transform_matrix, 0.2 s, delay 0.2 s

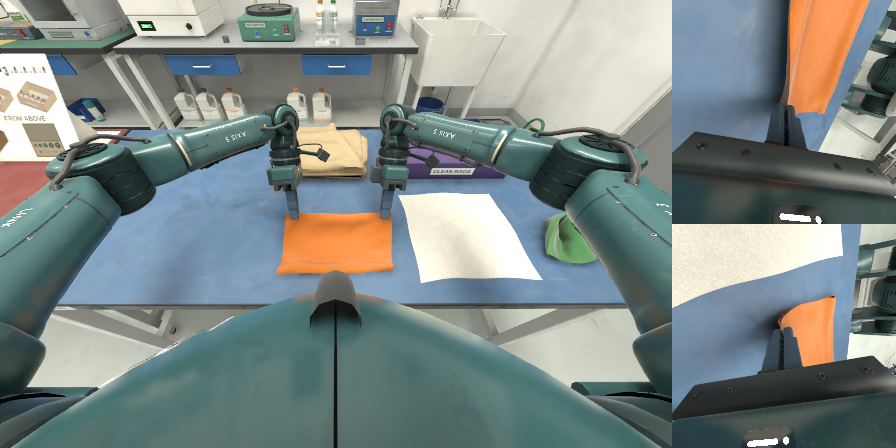R 471 -121 49, -47 6 -88, -88 0 47, 3. L 470 102 49, -47 -7 -88, -88 0 47, 3. Base. Head 0 52. Camera 105 0 467, 62 0 -78, 0 -100 0
right matrix: -0.024 -0.883 -0.469 0.471 -0.998 -0.003 0.056 -0.121 -0.050 0.469 -0.882 0.049; gripper: 0.003
left matrix: 0.030 -0.881 -0.471 0.470 -0.998 0.003 -0.068 0.102 0.061 0.472 -0.879 0.049; gripper: 0.003
base: 0.000 0.000 0.000
head: -0.001 0.900

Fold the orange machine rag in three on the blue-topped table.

right matrix: -0.029 -0.841 -0.541 0.501 -0.999 0.001 0.051 -0.121 -0.042 0.542 -0.840 0.031; gripper: 0.006
left matrix: 0.035 -0.839 -0.543 0.500 -0.998 0.004 -0.070 0.101 0.061 0.544 -0.837 0.030
head: -0.004 0.899
